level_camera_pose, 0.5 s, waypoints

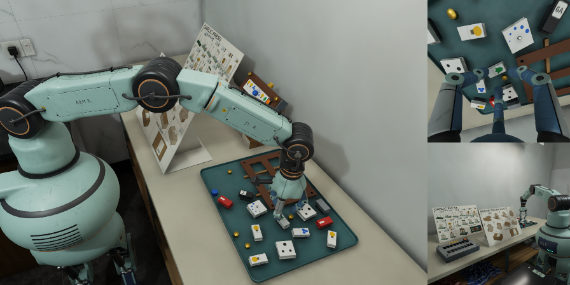R 199 720 566, 0 100 1, 51 -1 86, 40, tips 0 -28 147, 24 14 147, -24 14 146. Base. Camera 792, 0 64 77, 100 0 0
R550680391500600501551499586040t500500500i500500500m500500500 B500500500

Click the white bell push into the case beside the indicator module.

R550689392500600501554499584041t500501500m499500500
